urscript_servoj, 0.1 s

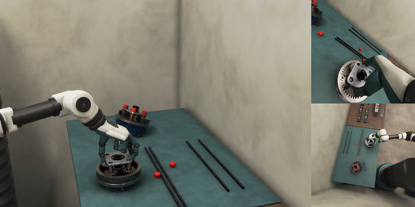R joints -5 45 104 34 -59 21, 441 -444 937, 1 2 -100, 99 -14 1, 77, tips 16 3 125, 23 97 127, 6 94 125, -10 43 56, -22 41 51. Torso joints 459. Base. Camera 98 -1492 1491, 39 86 -33, 91 -42 -1
servoj([-0.0822, 0.7853, 1.8113, 0.5884, -1.0304, 0.3632])
rq_move(50)
set_thumb([0.016, 0.003, 0.125])
set_index([0.023, 0.097, 0.127])
set_middle([0.006, 0.094, 0.125])
set_ring([-0.010, 0.043, 0.056])
set_little([-0.022, 0.041, 0.051])
set_torso([0.459])
set_base([0.000, 0.000, 0.0000])

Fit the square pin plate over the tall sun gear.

servoj([-0.0798, 0.7711, 1.7977, 0.5808, -1.0233, 0.3518])
rq_move(90)
set_thumb([0.014, 0.014, 0.125])
set_index([0.024, 0.096, 0.127])
set_middle([0.006, 0.082, 0.124])
set_ring([-0.011, 0.043, 0.055])
set_little([-0.021, 0.041, 0.051])
set_base([0.000, 0.000, -0.0001])
